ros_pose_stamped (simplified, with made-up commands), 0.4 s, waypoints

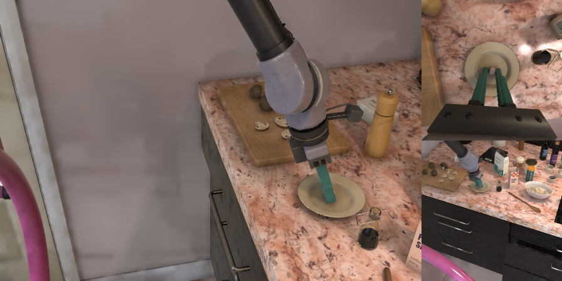R 242 -811 21, -2 -34 -94, -100 -2 3, 17. Camera -487 -574 673, 81 -1 -59, -2 -100 0
pose: {position: {x: 0.2422, y: -0.8108, z: 0.0207}, orientation: {x: 0.706, y: -0.687, z: 0.113, w: 0.130}}
gripper: {position: 0.0175}

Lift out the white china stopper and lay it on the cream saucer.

pose: {position: {x: 0.2424, y: -0.8104, z: 0.0184}, orientation: {x: 0.706, y: -0.687, z: 0.113, w: 0.130}}
gripper: {position: 0.0272}
